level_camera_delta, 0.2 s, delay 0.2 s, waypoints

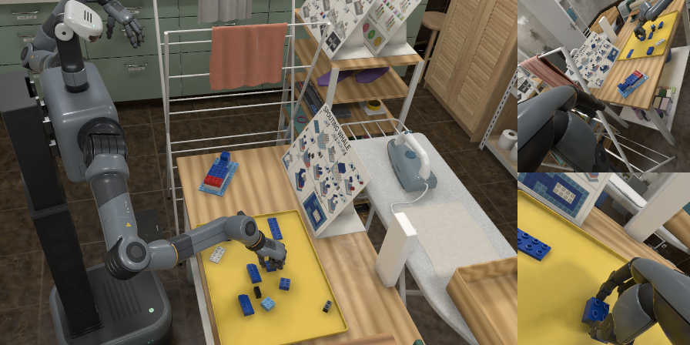R 130 1300 972, 0 100 0, 100 0 6, 15, tips 17 24 124, 26 69 125, 6 44 75, -13 40 66. L -435 925 1671, 0 100 0, -93 0 38, 96, tips 17 13 122, 29 -106 123, 6 -107 125, -18 -107 121. Base. Camera 2129, 5 68 73, 100 -7 0

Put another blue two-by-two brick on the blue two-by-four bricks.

R500494500500500501485t502520495i499482494m500500497r500500498 L500499500 B500500500
